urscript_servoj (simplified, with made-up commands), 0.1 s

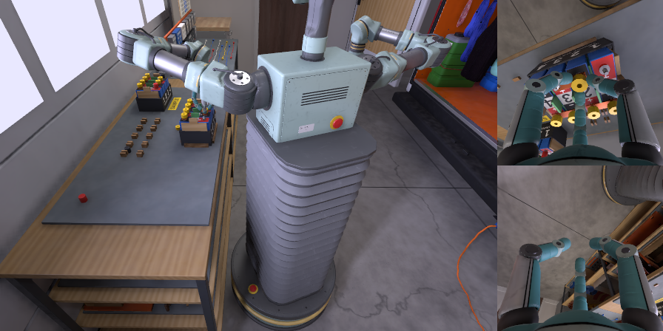R joints 117 85 -105 126 -123 122 108, 328 -422 232, 0 0 -100, 33 94 0, 34, tips 0 -25 146, 22 12 147, -22 12 147. L joints 110 48 -118 116 -109 86 -153, 442 245 163, 0 0 -100, -98 20 0, 26, tips 0 19 146, 20 -10 146, -18 -10 147. Torso joints 381. Base. Camera -640 439 729, 72 -27 -64, -35 -94 1
right: servoj([2.0425, 1.4835, -1.8355, 2.1911, -2.1479, 2.1206, 1.8907])
right: rq_move(194)
right: set_thumb([0.000, -0.025, 0.146])
right: set_index([0.022, 0.012, 0.147])
right: set_middle([-0.022, 0.012, 0.147])
left: servoj([1.9175, 0.8384, -2.0640, 2.0265, -1.9023, 1.5028, -2.6659])
left: rq_move(208)
left: set_thumb([0.000, 0.019, 0.146])
left: set_index([0.020, -0.010, 0.146])
left: set_middle([-0.018, -0.010, 0.147])
set_torso([0.381])
set_base([0.000, 0.000, 0.0000])

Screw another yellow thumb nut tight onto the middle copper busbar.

right: rq_move(193)
right: set_index([0.022, 0.013, 0.147])
right: set_middle([-0.022, 0.013, 0.147])
left: servoj([1.9262, 0.8386, -2.0604, 2.0262, -1.8961, 1.5133, -2.6553])
left: rq_move(211)
left: set_index([0.018, -0.009, 0.146])
left: set_middle([-0.019, -0.010, 0.147])
set_base([0.000, 0.000, -0.0003])
